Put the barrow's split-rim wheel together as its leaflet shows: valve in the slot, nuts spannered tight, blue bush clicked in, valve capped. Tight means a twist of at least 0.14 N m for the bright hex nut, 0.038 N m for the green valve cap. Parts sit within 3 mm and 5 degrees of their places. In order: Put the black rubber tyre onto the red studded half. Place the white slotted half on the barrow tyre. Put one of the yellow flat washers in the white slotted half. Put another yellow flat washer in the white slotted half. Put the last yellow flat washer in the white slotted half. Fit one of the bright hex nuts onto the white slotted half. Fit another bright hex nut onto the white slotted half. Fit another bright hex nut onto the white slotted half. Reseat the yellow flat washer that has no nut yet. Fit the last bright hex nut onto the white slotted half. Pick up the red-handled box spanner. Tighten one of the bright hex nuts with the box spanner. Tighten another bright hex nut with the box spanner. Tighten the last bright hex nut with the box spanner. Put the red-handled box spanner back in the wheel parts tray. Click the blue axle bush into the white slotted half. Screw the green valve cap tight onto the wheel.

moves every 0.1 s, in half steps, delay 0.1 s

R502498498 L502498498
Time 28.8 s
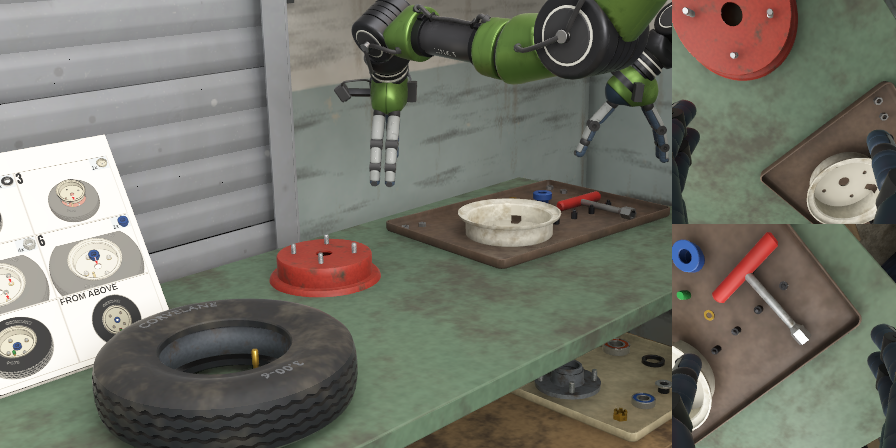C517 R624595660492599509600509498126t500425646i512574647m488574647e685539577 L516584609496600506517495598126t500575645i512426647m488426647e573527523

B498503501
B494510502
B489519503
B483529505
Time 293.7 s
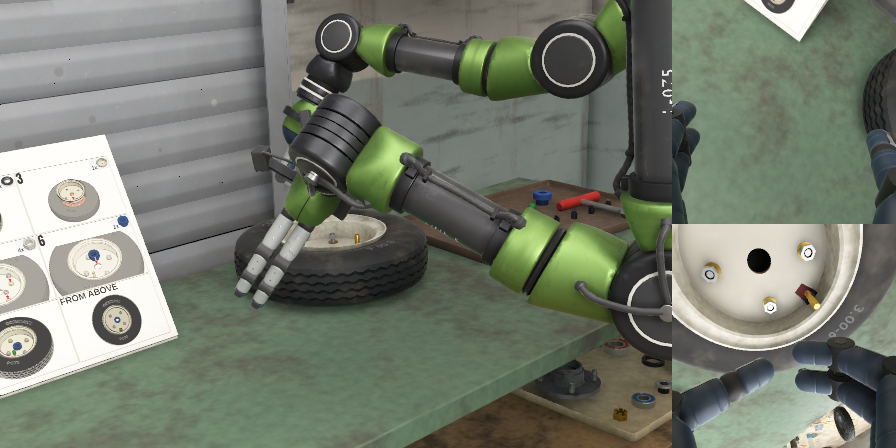C517 R491591584512595472598484486013t500484629i512514630m488515631e578538556 L479589511454581536536480591126t500575646i512426646m488426646e572577442

hold
R502496500
hold
hold
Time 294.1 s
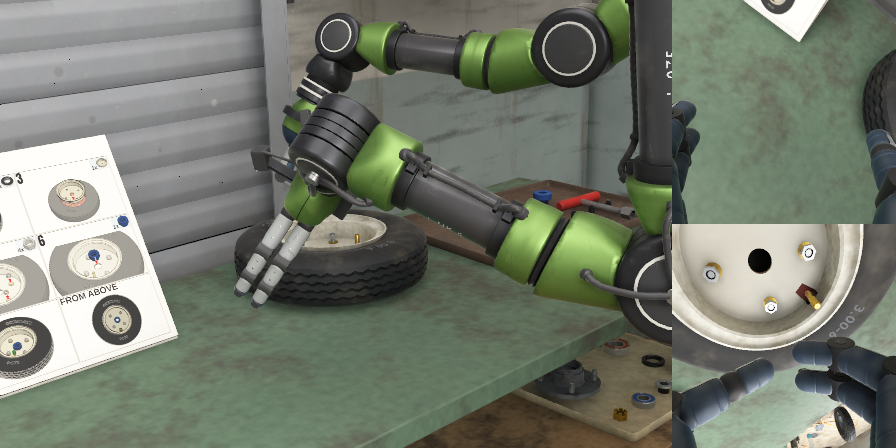C517 R491591584512595472598484486013t500484629i512514630m488515631e578534556 L478589511454581536536480591126t500575646i512426646m488426646e573573442

R528500519502478508500t500497500i500504500m500503500
R555504540503454516500t500488500i500512500m500512500
R590508567503426526500t500480504i500520504m500520504
R612510585505406532500t500475514i500526515m500526514
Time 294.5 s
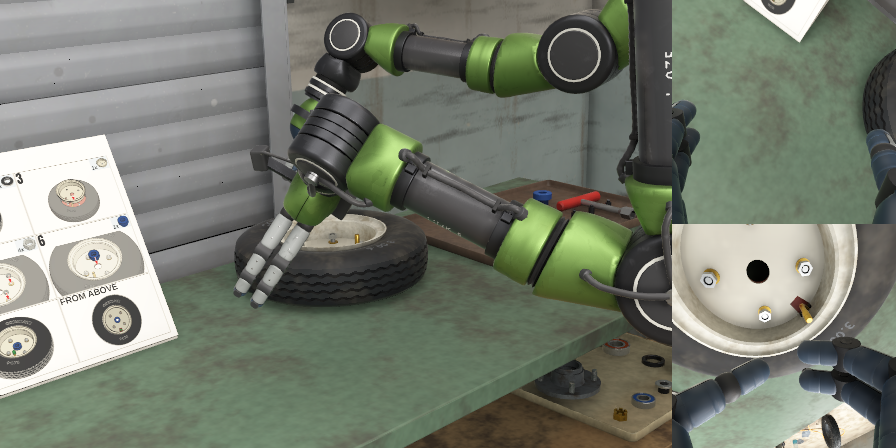C517 R495591587511596474599488500025t500478630i512520630m488520631e580537557 L478589511454581536536480591126t500575646i512426646m488426646e573573442

R627512598505390534500t500477515i500526515m500526515
R632512603509382535500t500474511i500524510m500524510
R634512603513380534500t500474505i500525504m500525504
R631512599521382534500
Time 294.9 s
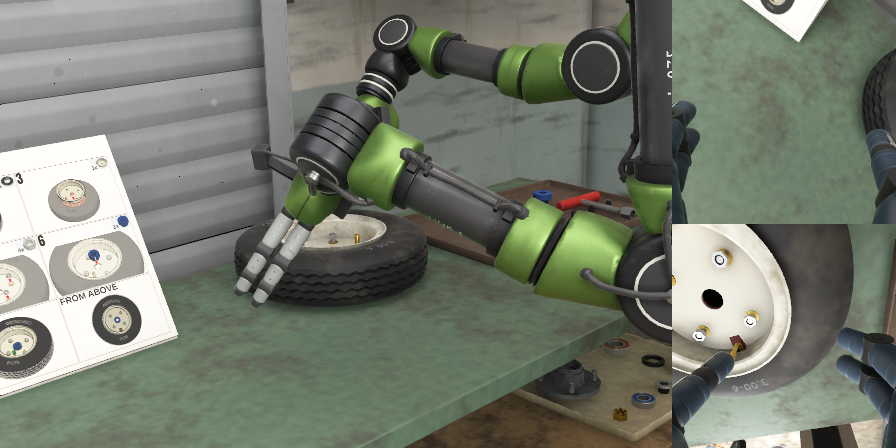C517 R515594603506599484583504555085t500448645i512551646m488551646e591542564 L479588511454581536536480591126t500575646i512426646m488426646e573573442

R623512589537390539500t500487500i500514500m500513500
R614512578555400546500m500506500
R606512570571410545500
R604510568582414538500i500501500
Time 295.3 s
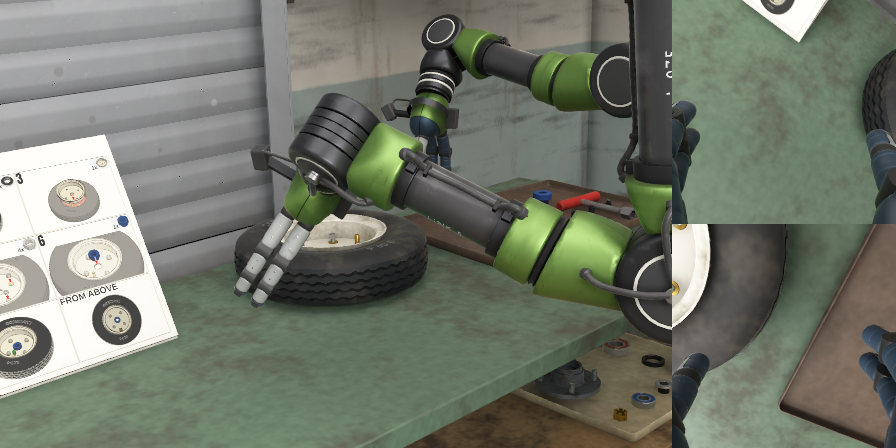C517 R533596618487599505537500593119t500431646i512567646m488568647e602548568 L478589512454581536536480591126t500575646i512426646m488426646e573573442

R606512570588414522500
R612512577589414504500
R618514584584412482500
R622514593578410461500
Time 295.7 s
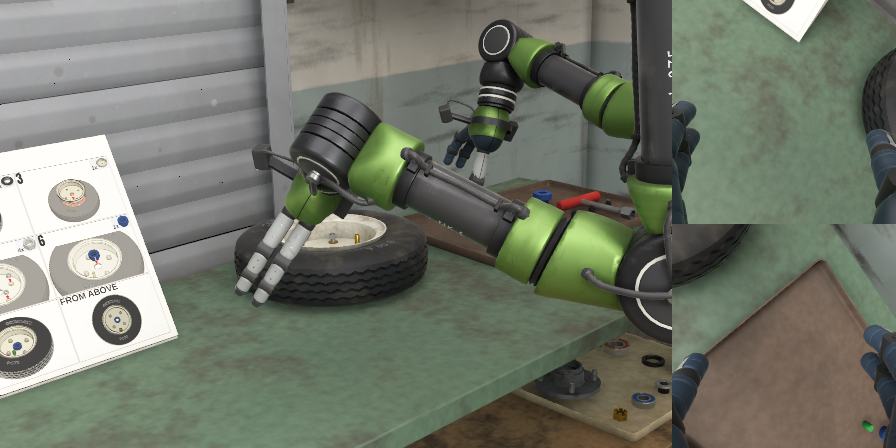C517 R549598631464585537494458590120t500431646i512568646m488568647e617560558 L479588511454581536536480591126t500575646i512426646m488426646e573573442

R624514597561408442500
R625514599542408428500
R623512601516406421500
R619510600495406419500
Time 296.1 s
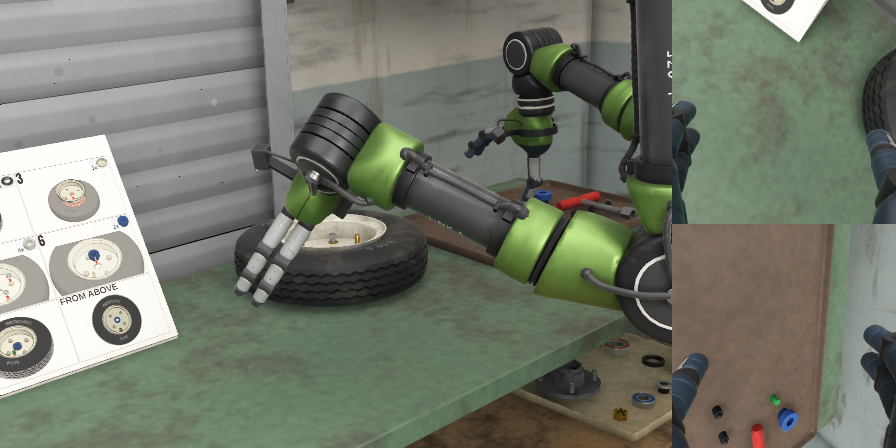C517 R569600647465582546440443556120t500431646i512568646m488568647e622563557 L479588511454581536536480591126t500575646i512426646m488426646e573573442

R619508602483402426500
R624508603483398436500
R630510604497392447500
R634512603514388460500
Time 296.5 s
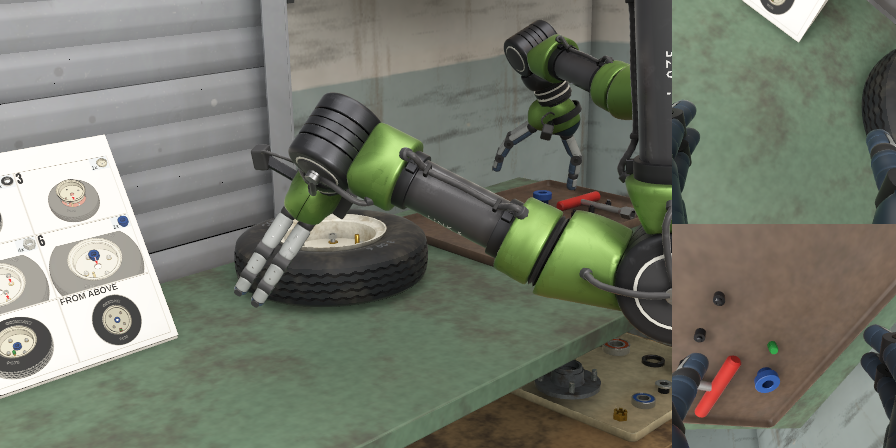C517 R588603663480595525404475514120t500431646i512568646m488568647e619554571 L478588512454581536536480591126t500575646i512426646m488426646e573573442

R626512594527394472500
R611508581532408479500
R575504556526436486500
hold
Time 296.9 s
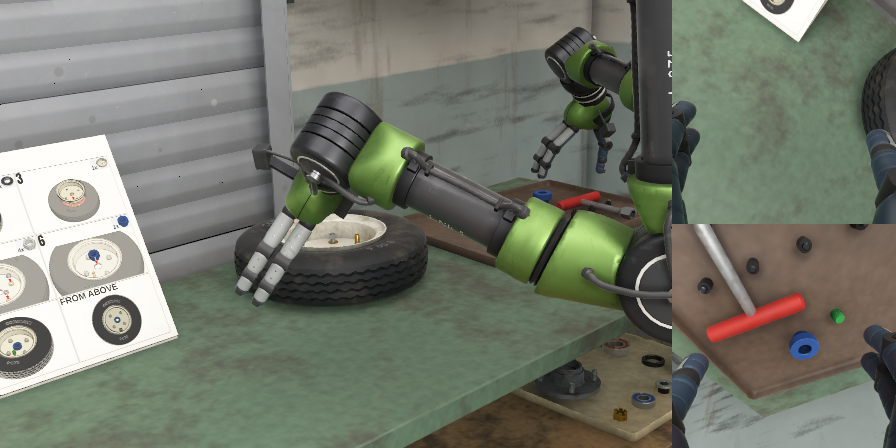C517 R607605677480595525409492458120t500431646i512568646m488568647e627554574 L479588512454581536536480591126t500575646i512426646m488426646e573573442

R513498514509486496500 L500500498
hold
hold
hold
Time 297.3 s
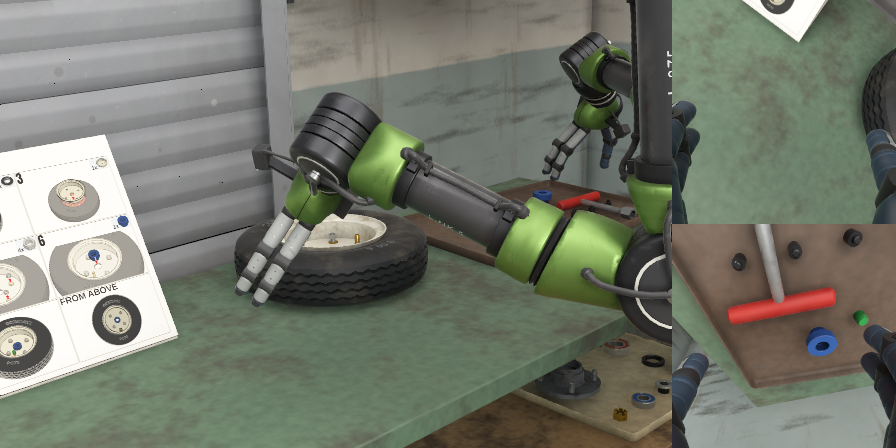C517 R610605680480594528414497449120t500431646i512568646m488568647e630556573 L479588512454581536536480591126t500575646i512426646m488426646e573573442

hold
Rt500498500i500502500m500502500
Rt500496500i500504500m500504500
Rt500495500i500505500m500505500
Rt500496500i500504500
Rm500502500
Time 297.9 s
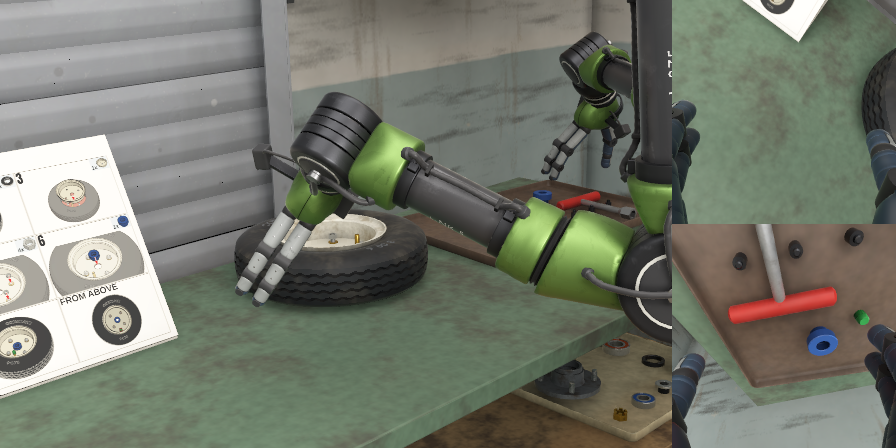C517 R610605680480594528414497449126t500426645i512573646m488573647e630556572 L479588512454581536536480591126t500575646i512426646m488426646e573573442

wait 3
R497508496t500509500i500491500m500491500
R494520493t500507502i500496501m500497501
R494530493t500517505i500487504m500487504
R497532495t500503499i500496499m500497499
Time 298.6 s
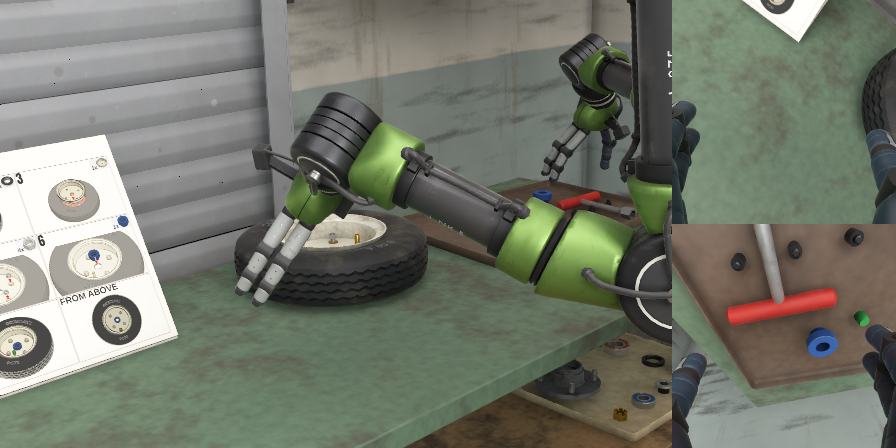C517 R610607680480594528414497449120t500431646i512568647m488568647e630556572 L479588512454581536536480591126t500575646i512426646m488426646e573573442

R499532496t500500498i500497499m500498499
R502530498i500501498m500502498
R502528498t500499499m500501499
R502526498t500515502i500488502m500489502
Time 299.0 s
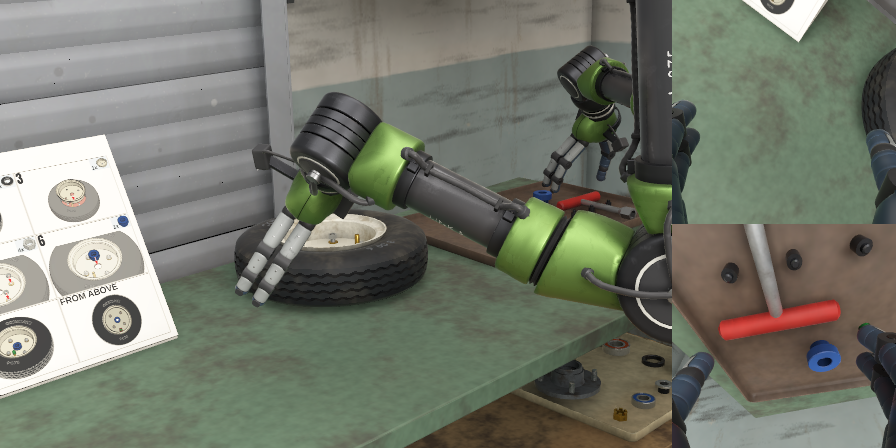C517 R609612680480594528414497449113t500434646i512564647m488565647e630556572 L479588512454581536536480591126t500575646i512426646m488426646e573573442

R502526498t500502500i500499500m500498500
R500526498t500508501i500493501m500494501
R500524498t500494498i500505498m500503498
R500522498t500495499i500503499
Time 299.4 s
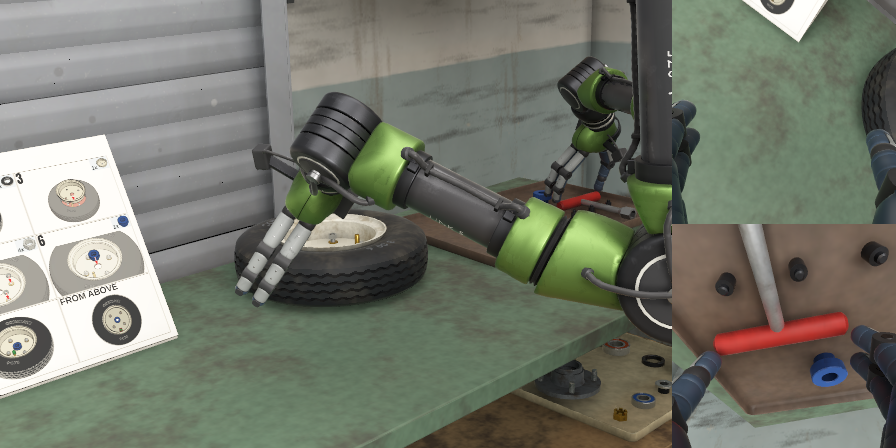C517 R609616680480594528414497449103t500440647i512560648m488561648e630556572 L479588512454581536536480591126t500575646i512426646m488426646e573573442

R499524496t500495499i500504499m500503499
R500516498t500497500
Rt500499500
R502502498t500501500
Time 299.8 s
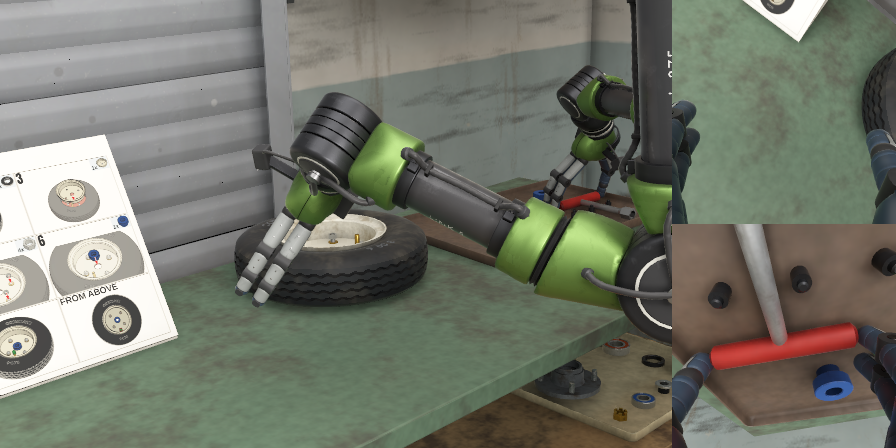C517 R609620680480594528414497449111t500435645i512563647m488563647e630556573 L479588512454581536536480591126t500575646i512426646m488426646e573573442

hold
hold
hold
hold
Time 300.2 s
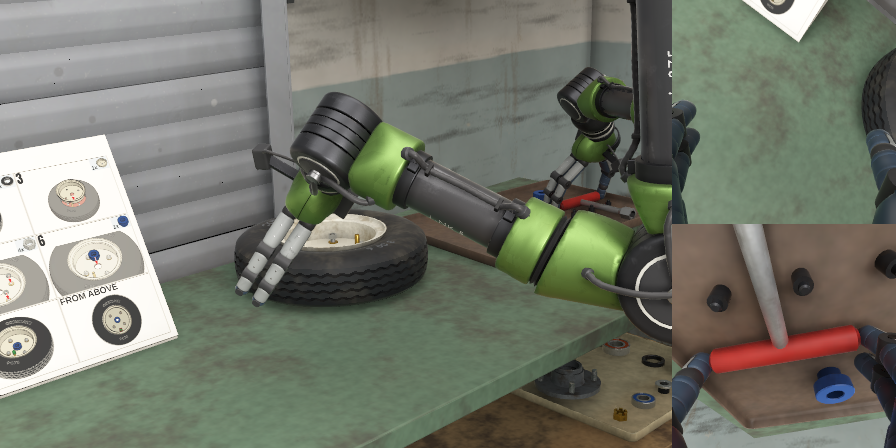C517 R609621680480594528414497449110t500436645i512563647m488563647e630556573 L479588512454581536536480591126t500575646i512426646m488426646e573573442

hold
hold
R497496496
hold
hold
R499498496
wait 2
Rt500505500i500495500m500495500
